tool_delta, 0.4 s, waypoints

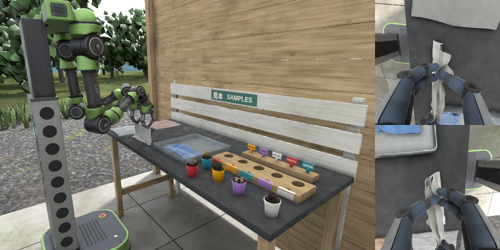R -263 400 1524, -4 100 -4, -80 -5 -59, 0, tips 0 -5 141, 12 6 144, -12 7 144. L -358 399 1653, -4 100 -4, 81 5 59, 0, tips 0 6 142, 12 -5 144, -12 -5 144. Base. Camera 1320, 0 25 97, 100 1 0

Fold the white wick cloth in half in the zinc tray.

R500470517490500500500t500521487i500483491m500482491 L500530517510500500500t500479487i500516492m500517491 B500500500
